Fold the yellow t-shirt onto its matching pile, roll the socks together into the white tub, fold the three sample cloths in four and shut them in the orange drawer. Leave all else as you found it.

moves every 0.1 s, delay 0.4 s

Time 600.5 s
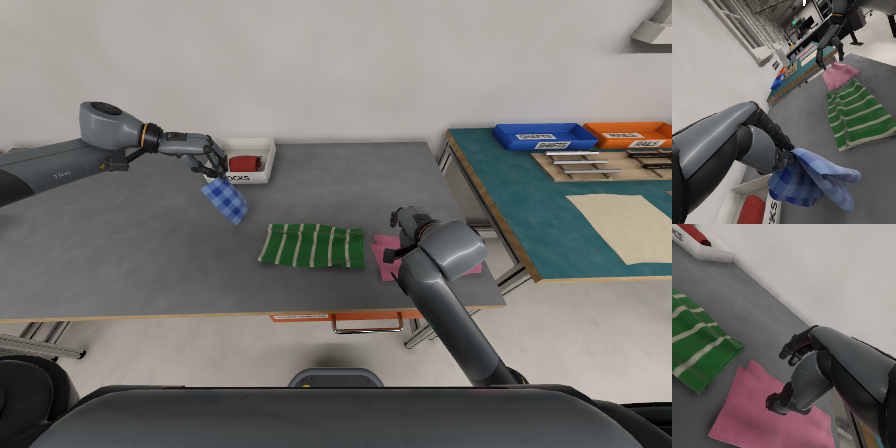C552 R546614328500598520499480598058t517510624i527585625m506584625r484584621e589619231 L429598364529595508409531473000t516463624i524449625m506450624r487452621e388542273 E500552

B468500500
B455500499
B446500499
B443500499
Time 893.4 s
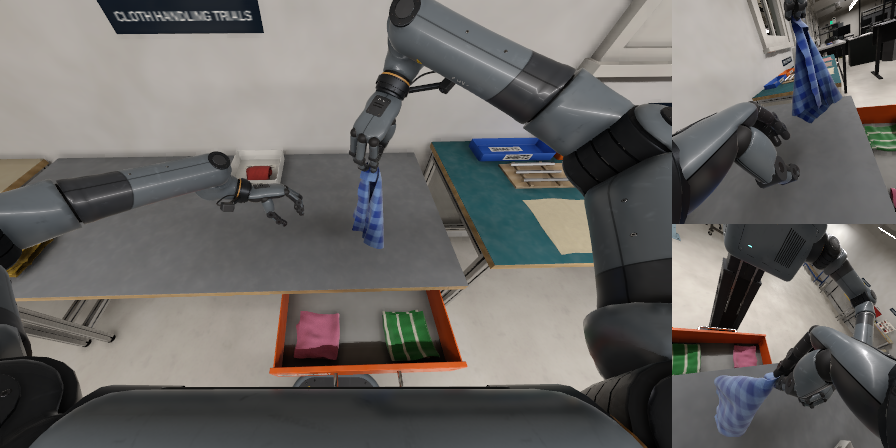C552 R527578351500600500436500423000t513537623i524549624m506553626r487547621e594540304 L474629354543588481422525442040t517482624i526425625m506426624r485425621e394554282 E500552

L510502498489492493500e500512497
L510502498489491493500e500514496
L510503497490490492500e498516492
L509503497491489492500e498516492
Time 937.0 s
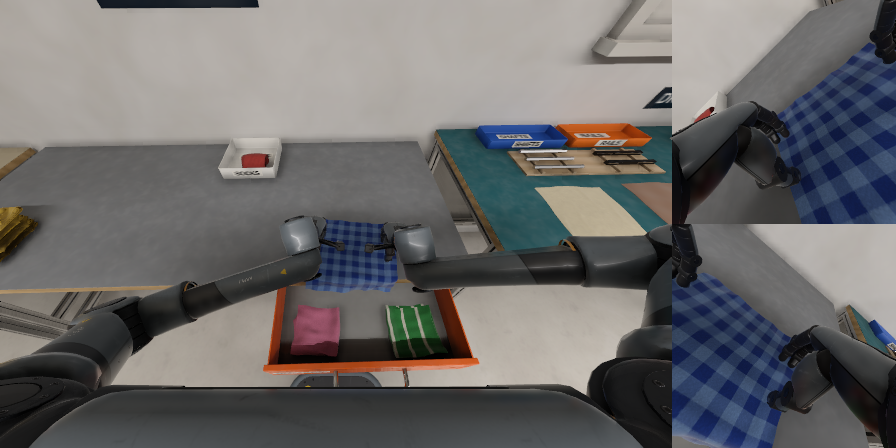C552 R545645338500600501510499600050t517514624i527580625m506580624r484581621e620561281 L494647342500600501490501400050t517487624i527420625m506420625r484420621e413603271 E500552

R500503499
hold
hold
hold
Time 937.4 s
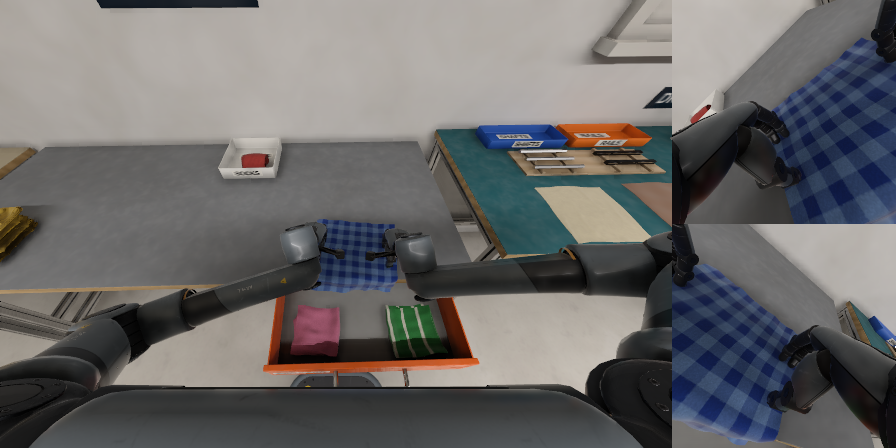C552 R546649335500600501510499599050t517514624i527580625m506580624r484581621e621563279 L494651339500600501490501401050t517487624i527420625m506420625r484420621e413604269 E500552

R500502500 L500502501
R500503500 L500505501
R500504500 L500506500
R500503500 L500506499
R500503500 L500507499
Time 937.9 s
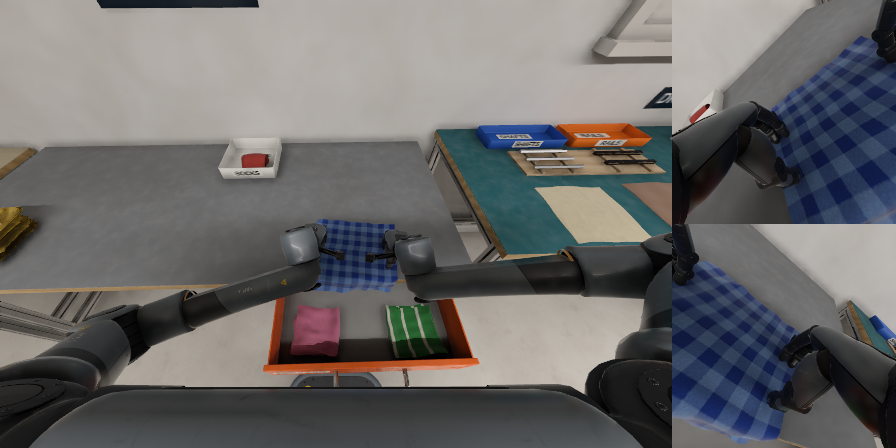C552 R546649335500600500510500599050t517514624i527580625m506580624r484581621e621564279 L494651339501600501490501401050t517487624i527420625m506420625r484420621e413604268 E500552

R500503500
R500504500t500499500 L499506500t501500500
L499505500
R500503500 L499504500
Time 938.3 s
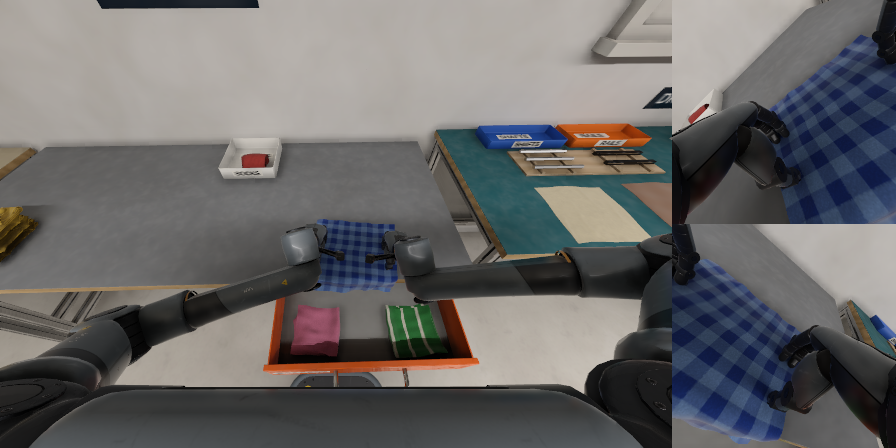C552 R546651335500600501510499599050t517514624i527580625m506580624r484581621e620564280 L494652340501600501490501401050t516487624i527420625m506420625r484420621e413604269 E500552

Lt502500500
L499503500
Rt501499500
L500503500501500500500
R501502500
Rm500501501 Lt501500501
R500503500t501499501 L500504500
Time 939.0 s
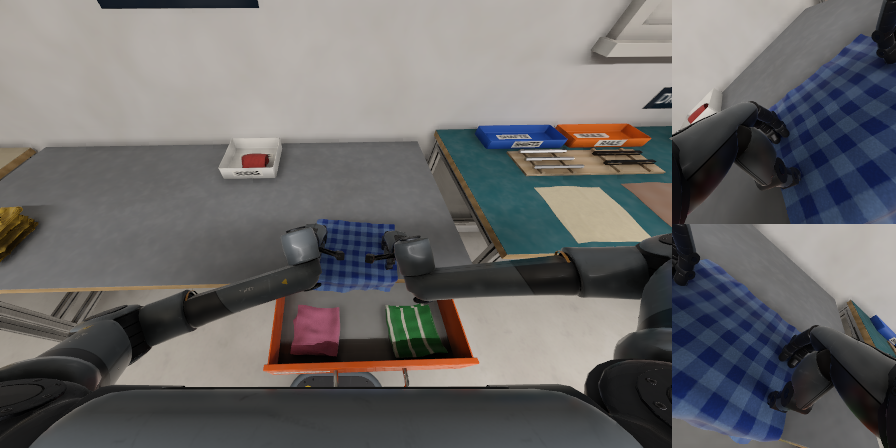C552 R546651335500600501510499599050t516514623i527580625m506580624r484581621e620565280 L494652340501600501490501401050t517486623i527420625m506420625r484420621e414604269 E500552

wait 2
Rt500505500i500495500m500495500r500495500 Lt500495500i500505500m500505500r500505500
R500503500 L500504499
Ri500495500m500495500r500495500 Li500505500m500505500r500505500
Rt500505500i500495500m500495500r500494500 Lt501495500i499506500m500505500r500505500
Rt500505500i500495500m500495500 L499503501t501495500i499506500m500505500r500505500
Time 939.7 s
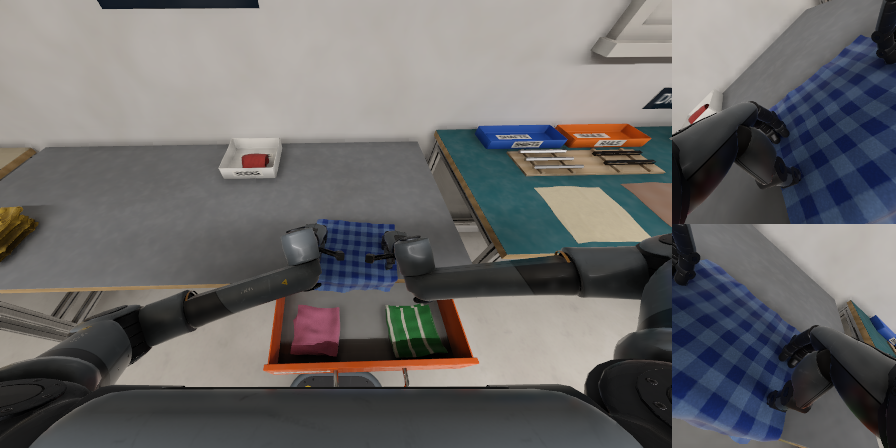C552 R546651335500600501510499599050t517514624i527580625m506580625r484581621e620565280 L494652340501600501490501401050t517487624i527420625m506420625r484420621e413604269 E500552

Ri500495500m500495500r501494500 Li499506500m500505500r500505500
Rt501506500i500495500m500495500r501494500 Lt501494500i499506500m500505500r500505500
Rt501506500i500495500m500495500r501494500 L499504501t500494500i499506500m500505500r500505500
R501502501t501507500i500495500m500495500r501494500 Lt500494500i499506500m500505500r500506500
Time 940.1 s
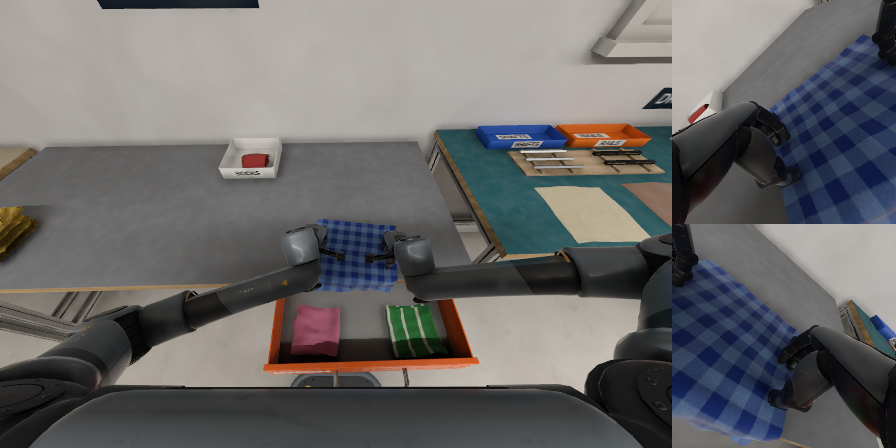C552 R546651335500600500510500599041t516516624i526574625m506574625r485574621e620565280 L495652340501600501490501401042t516485624i526427625m506426625r485426621e414604269 E500552

Rt500507499i500495500m500495500r501494500 Lt500493500i499506500m500505500r500506500
R501503501t500507499i500495500m500495500r501494500 Lt501492500i499506500m500505500r501506500
Rt500506500i500495500m500495500r501494500 L499504501t501492500i499507500m500505500r501506500
Rt500505500i500495500m500495500r501494500 Lt501492500i499507500m500505500r501506500
